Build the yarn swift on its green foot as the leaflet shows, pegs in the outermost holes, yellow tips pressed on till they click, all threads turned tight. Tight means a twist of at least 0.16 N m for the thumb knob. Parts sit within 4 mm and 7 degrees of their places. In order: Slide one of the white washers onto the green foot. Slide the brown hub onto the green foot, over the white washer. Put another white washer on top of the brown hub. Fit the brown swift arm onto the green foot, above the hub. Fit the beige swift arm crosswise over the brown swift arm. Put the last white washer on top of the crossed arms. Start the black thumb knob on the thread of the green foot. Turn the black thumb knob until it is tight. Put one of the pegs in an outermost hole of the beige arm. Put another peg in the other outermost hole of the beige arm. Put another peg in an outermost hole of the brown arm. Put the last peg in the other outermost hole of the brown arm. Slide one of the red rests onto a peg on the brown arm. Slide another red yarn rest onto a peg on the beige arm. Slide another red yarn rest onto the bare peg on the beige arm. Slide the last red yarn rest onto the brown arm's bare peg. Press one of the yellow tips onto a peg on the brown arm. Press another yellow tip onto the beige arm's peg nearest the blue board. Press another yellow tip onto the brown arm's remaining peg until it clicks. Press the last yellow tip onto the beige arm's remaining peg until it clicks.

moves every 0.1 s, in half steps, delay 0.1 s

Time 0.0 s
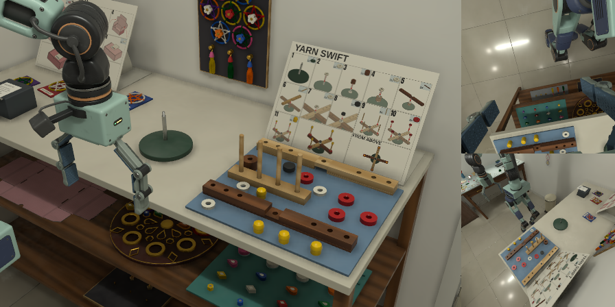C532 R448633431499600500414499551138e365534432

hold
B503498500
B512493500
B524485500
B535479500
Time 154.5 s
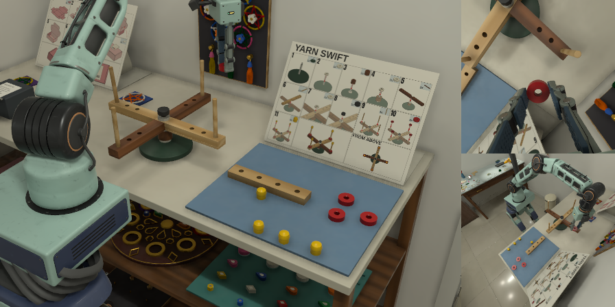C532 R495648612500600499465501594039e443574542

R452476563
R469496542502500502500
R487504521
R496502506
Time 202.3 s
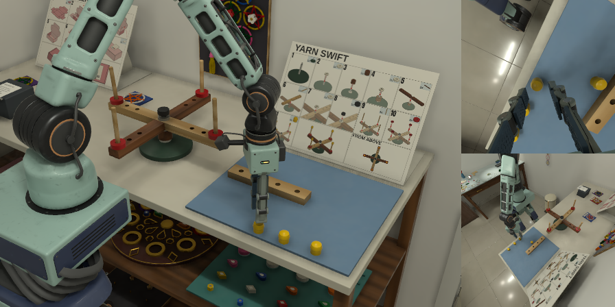C532 R515689494500600500486500599040e460551506

R500546498
R500540498
R500522500
R500506500
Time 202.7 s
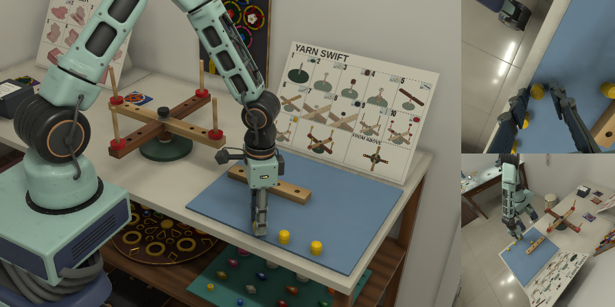C532 R515698493500600500486500599040e466555507

hold
R500500500500500500476
hold
hold
hold
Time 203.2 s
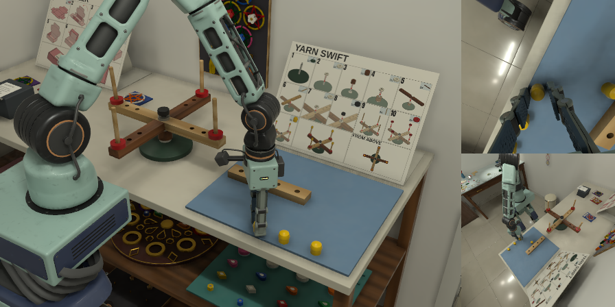C532 R515698493500600500486500599028e466556507

hold
hold
hold
hold
R490480507
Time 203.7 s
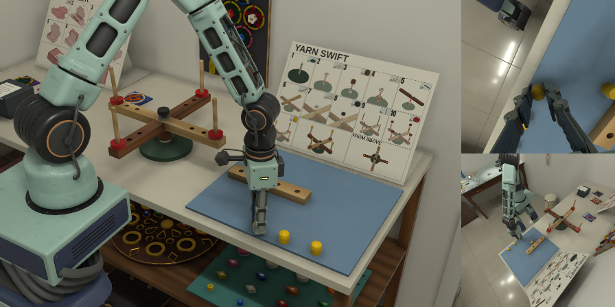C532 R515698493500600500486500599025e466556507

R477458516
R454446531
R437446544
R425446553
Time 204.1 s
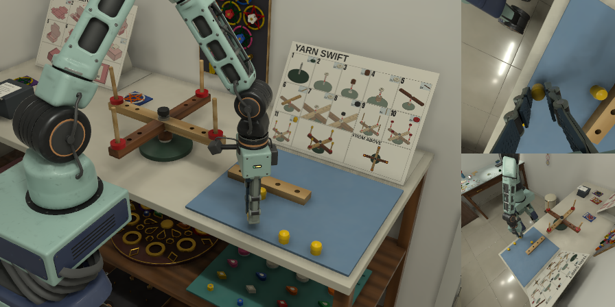C532 R510691497500600500486500599025e458550506

R421446555
R421448555e408464478
R421450555e416468465
R422450557e427470449
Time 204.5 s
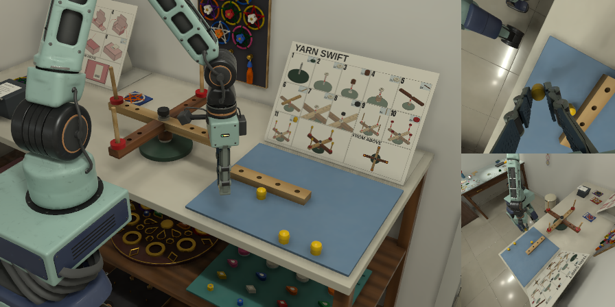C532 R493679508501600500486500599025e437541503

R424450557e440472434
R422450557502500502500e457476421
R421450555
R419450555
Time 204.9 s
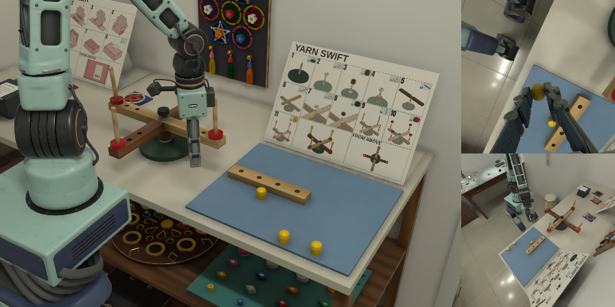C532 R476668520501600500486500599025e424535488

R419450555
R420450557
R419450555
R419450555
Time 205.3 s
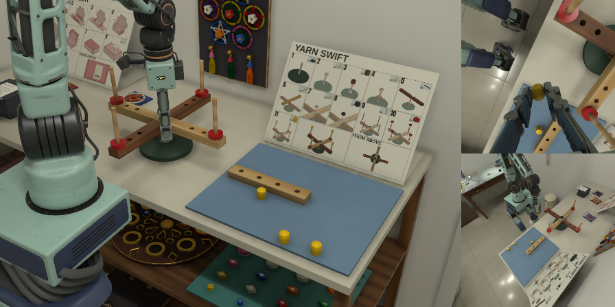C532 R459657532501600500486500599025e424533472

R419452555
R418454557
R421460555
R437478544
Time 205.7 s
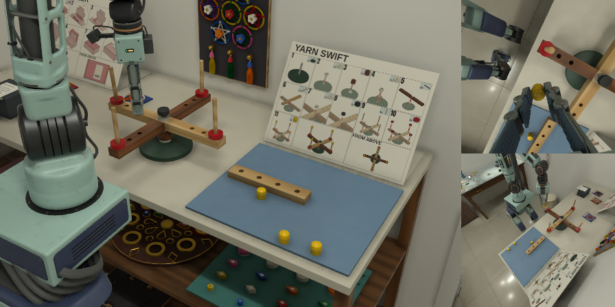C532 R442646543501600500486501599025e424533470

R458496529
R481502515
R494502504
hold
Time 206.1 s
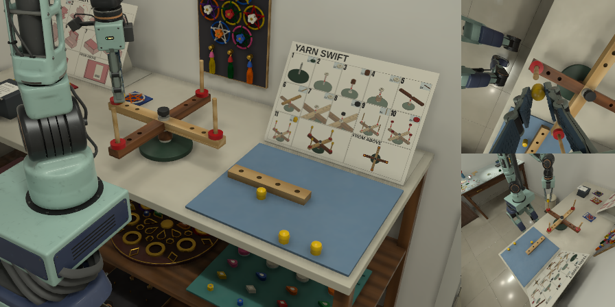C532 R432644550501600499486501599025e421533474

hold
R492502499
R482504499
R480508499
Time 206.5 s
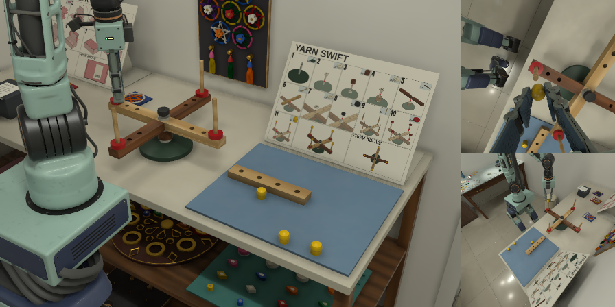C532 R431644550500600500486500599025e421533473

R484510497
R488512499
R492512501
R498510500
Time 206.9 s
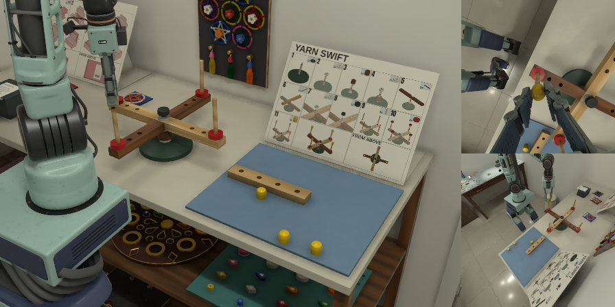C532 R428646550501600500486500599025e421533474

R500508500
R500508498
R500510498
R498510496504500498500
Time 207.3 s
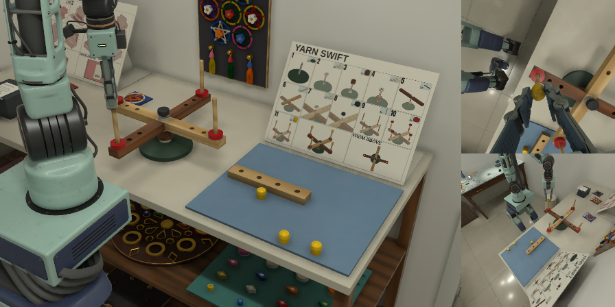C532 R427648550500600500486500599025e420533475

R495512492508500497500
R493514490508500495500
R493514490508500495500
R496516494506500496500
